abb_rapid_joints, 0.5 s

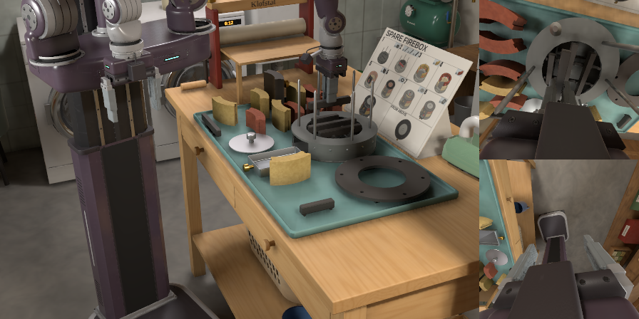R joints -13 8 21 126 0 24 13, 327 -124 304, 0 0 -100, 0 -100 0, 94. L joints 60 47 20 96 0 17 15, 251 524 148, -1 -1 -100, 97 -26 0, 15. Torso joints 919. Base. Camera 1486 -644 792, -74 50 -45, 58 81 -4
T_ROB_R: MoveAbsJ [-13.2,8.2,21.3,126.5,0.0,24.0,13.2], vmax, fine, tool0;
T_ROB_R: g_MoveTo 94.0;
T_ROB_L: MoveAbsJ [60.2,46.6,20.3,96.3,-0.1,17.3,14.7], vmax, fine, tool0;
T_ROB_L: g_MoveTo 14.7;
Set_torso [919.0];
Set_base [0.0,0.0,0.0];

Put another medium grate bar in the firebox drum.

T_ROB_R: MoveAbsJ [-13.2,8.3,21.3,126.4,0.0,24.1,13.2], vmax, fine, tool0;
T_ROB_L: MoveAbsJ [60.2,49.7,21.3,94.4,-0.1,14.8,14.8], vmax, fine, tool0;
T_ROB_L: g_MoveTo 0.0;
